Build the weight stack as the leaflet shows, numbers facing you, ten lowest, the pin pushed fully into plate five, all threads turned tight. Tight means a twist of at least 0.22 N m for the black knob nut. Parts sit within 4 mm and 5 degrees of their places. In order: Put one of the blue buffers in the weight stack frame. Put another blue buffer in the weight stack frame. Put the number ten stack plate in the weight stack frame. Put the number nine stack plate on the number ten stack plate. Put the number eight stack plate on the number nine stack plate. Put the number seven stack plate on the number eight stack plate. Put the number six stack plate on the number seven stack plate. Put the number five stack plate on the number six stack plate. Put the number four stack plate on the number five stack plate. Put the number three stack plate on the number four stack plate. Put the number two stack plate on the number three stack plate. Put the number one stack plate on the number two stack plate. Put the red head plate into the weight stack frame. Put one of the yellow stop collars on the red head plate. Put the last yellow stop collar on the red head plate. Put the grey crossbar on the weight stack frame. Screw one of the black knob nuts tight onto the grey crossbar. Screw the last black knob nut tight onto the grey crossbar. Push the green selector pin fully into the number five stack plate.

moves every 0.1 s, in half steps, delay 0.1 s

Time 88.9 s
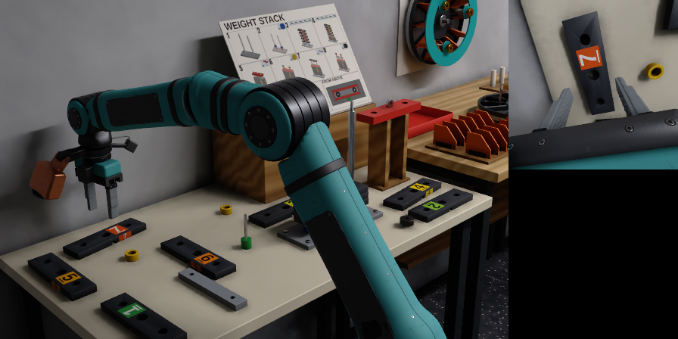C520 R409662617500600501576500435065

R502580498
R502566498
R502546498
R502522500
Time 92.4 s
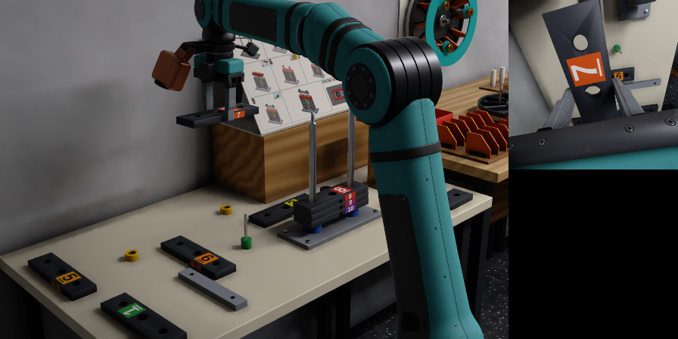C520 R480606624496600496572500431056

R647426515502506496500
R647428515504506496500
R647430515504506496500
R650442513504506496500
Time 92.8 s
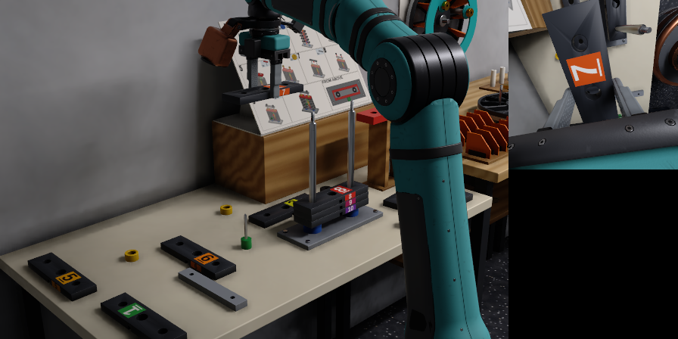C520 R505595627497600498570500428056

R650460513502506496500
R644498512502506496500
R630532510502504494500
R596552506
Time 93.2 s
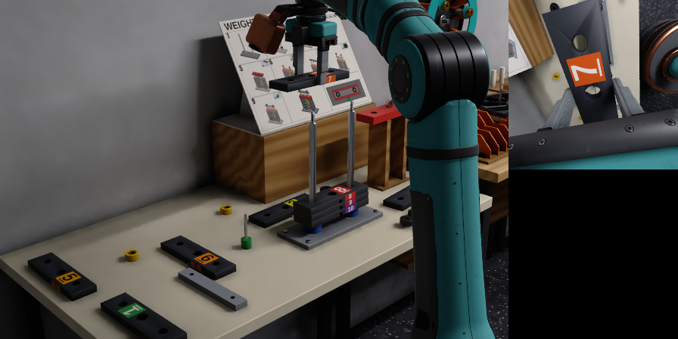C520 R530591629499600499567500426056

R558554501502502496500
R524534499
R508514498
hold
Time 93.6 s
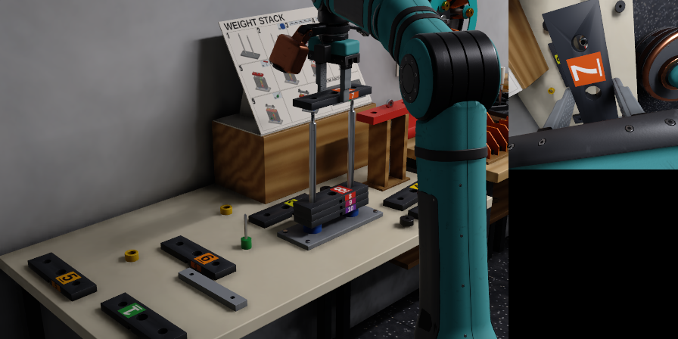C520 R540601630501600500567500425056

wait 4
R498490496
R498488494
hold
hold
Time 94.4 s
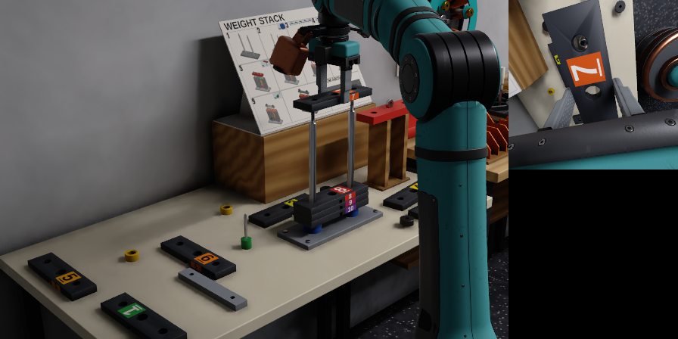C520 R540601630501600500567499425056

hold
hold
R498506498
R498522496
R496530494
